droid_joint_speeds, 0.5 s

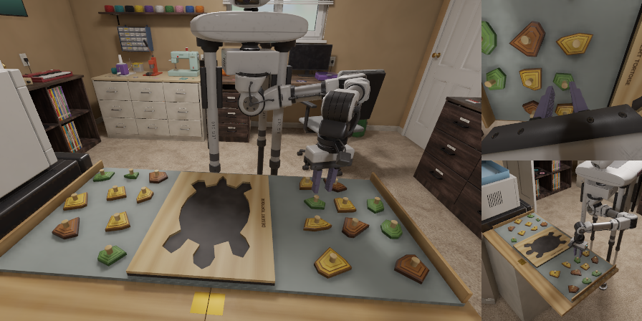R joints -74 100 83 116 78 92 135, 662 114 78, 1 0 -100, 5 -100 0, 29. Torso joints 512. Base. Camera 1147 -193 449, -86 14 -48, 16 99 1

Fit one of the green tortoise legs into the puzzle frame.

[-0.01, -0.01, 0.00, 0.03, -0.01, 0.00, -0.01, 0.73, 0.000, 0.000, 0.000, 0.000]
